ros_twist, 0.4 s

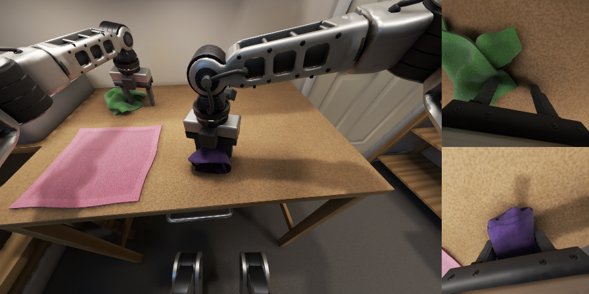R 365 16 127, 0 -1 -100, -23 -97 1, 60. L 633 303 129, 10 10 -99, 5 -99 -10, 66. Base. Head 0 47. Camera 119 0 423, 68 0 -73, 0 -100 0

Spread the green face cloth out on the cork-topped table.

right_twist: {linear: {x: 0.001, y: -0.001, z: 0.002}, angular: {x: 0.00, y: 0.00, z: 0.00}}
right_gripper: {position: 0.040}
left_twist: {linear: {x: -0.002, y: 0.023, z: -0.003}, angular: {x: 0.00, y: -0.01, z: 0.01}}
left_gripper: {position: 0.016}
cmd_vel: {linear: {x: 0.000, y: 0.000}, angular: {z: 0.000}}
head: {pan: 0.00, tilt: 0.00}
